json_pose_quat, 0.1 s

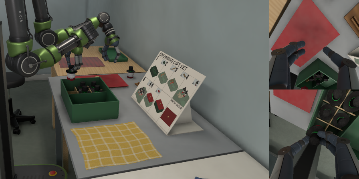R 266 100 171, -16 20 -97, 64 -73 -25, 19, tips 0 -18 145, 12 17 146, -12 19 147. L 485 322 153, 0 0 -100, 77 -64 0, 45, tips 0 31 145, 12 -30 146, -12 -30 147. Base. Camera 324 -1352 636, 18 91 -37, 98 -16 8
{"right": {"position": [0.266, 0.100, 0.171], "rotation": [0.122, -0.929, -0.347, 0.040], "gripper": 0.019, "thumb": [0.000, -0.018, 0.145], "index": [0.012, 0.017, 0.146], "middle": [-0.012, 0.019, 0.147]}, "left": {"position": [0.485, 0.322, 0.153], "rotation": [0.001, -0.905, -0.425, 0.002], "gripper": 0.045, "thumb": [0.000, 0.031, 0.145], "index": [0.012, -0.030, 0.146], "middle": [-0.012, -0.030, 0.147]}, "base": [0.000, 0.000, 0.000]}

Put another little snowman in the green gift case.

{"right": {"position": [0.258, 0.098, 0.170], "rotation": [0.123, -0.924, -0.359, 0.046], "gripper": 0.004, "thumb": [0.000, -0.013, 0.144], "index": [0.012, 0.012, 0.145], "middle": [-0.012, 0.012, 0.145]}, "left": {"position": [0.486, 0.322, 0.153], "thumb": [0.000, 0.032, 0.145]}}
